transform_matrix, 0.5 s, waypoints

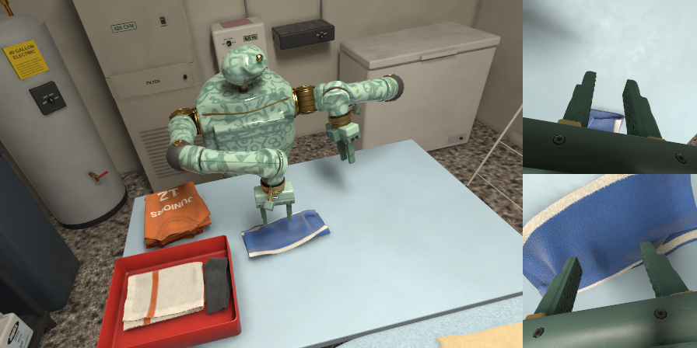R 593 6 880, -1 -1 -100, -11 -99 1, 63. L 473 277 959, 22 13 -97, 93 28 24, 30. Base. Camera 1301 -85 1584, -80 7 -60, 18 98 -12
right matrix: 0.993 -0.113 -0.014 0.593 -0.113 -0.994 -0.007 0.006 -0.013 0.008 -1.000 0.880; gripper: 0.063
left matrix: -0.305 0.927 0.216 0.473 0.951 0.284 0.125 0.277 0.055 0.244 -0.968 0.959; gripper: 0.030
base: 0.000 0.000 0.000

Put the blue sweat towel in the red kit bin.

right matrix: 0.996 0.093 0.000 0.594 0.093 -0.996 0.000 0.022 0.000 0.000 -1.000 0.846
left matrix: -0.333 0.930 0.155 0.469 0.943 0.326 0.071 0.311 0.016 0.170 -0.985 0.969
